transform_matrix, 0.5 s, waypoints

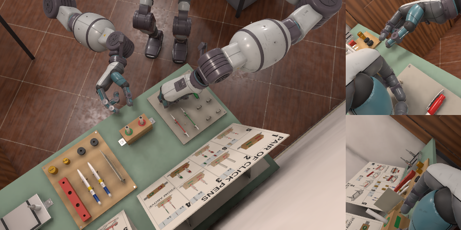R 797 -12 852, 74 67 -5, 67 -74 0, 17, tips 21 32 154, 23 84 155, 9 54 93. L 734 164 822, 1 1 -100, -46 89 0, 0, tips 24 -46 133, 28 -67 135, 9 -54 89. Base. Camera 1156 226 1838, -34 -5 -94, -17 99 0
right matrix: 0.039 0.673 0.738 0.797 0.039 -0.740 0.672 -0.012 0.998 0.002 -0.055 0.852; gripper: 0.017; thumb: 0.021 0.032 0.154; index: 0.023 0.084 0.155; middle: 0.009 0.054 0.093
left matrix: -0.888 -0.460 0.007 0.734 -0.460 0.888 0.006 0.164 -0.009 0.002 -1.000 0.822; gripper: 0.000; thumb: 0.024 -0.046 0.133; index: 0.028 -0.067 0.135; middle: 0.009 -0.054 0.089
base: 0.000 0.000 0.000

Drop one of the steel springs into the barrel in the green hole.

right matrix: 0.039 0.673 0.738 0.797 0.039 -0.740 0.672 -0.012 0.998 0.002 -0.055 0.853; thumb: 0.022 0.032 0.154; index: 0.022 0.084 0.155; middle: 0.009 0.055 0.093
left matrix: -0.892 -0.452 -0.001 0.774 -0.452 0.892 0.007 0.131 -0.002 0.006 -1.000 0.894; thumb: 0.024 -0.047 0.133; index: 0.028 -0.065 0.134; middle: 0.009 -0.054 0.086
